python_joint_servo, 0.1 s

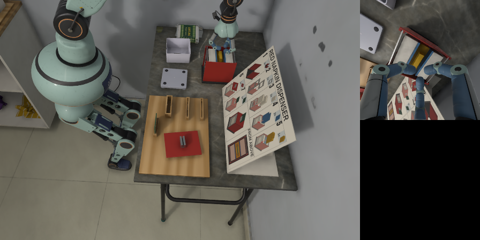R joints -7 30 84 -1 52 6, 550 67 158, 6 1 -100, 100 2 6, 20, tips 0 -18 133, 15 9 133, -15 9 132. Torso joints 207. Base. Camera 373 -838 901, 1 57 -82, 100 5 4
arm.servo_j([-0.118, 0.520, 1.474, -0.024, 0.911, 0.111])
arm.gripper.move(0.020)
arm.move_thumb(0.000, -0.018, 0.133)
arm.move_index(0.015, 0.009, 0.133)
arm.move_middle(-0.015, 0.009, 0.132)
torso.move(0.207)
base.move(0.000, 0.000, 0.000)

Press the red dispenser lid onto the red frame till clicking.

arm.servo_j([-0.119, 0.514, 1.468, -0.024, 0.925, 0.111])
arm.move_thumb(0.000, -0.019, 0.133)
arm.move_index(0.016, 0.009, 0.133)
arm.move_middle(-0.016, 0.009, 0.132)
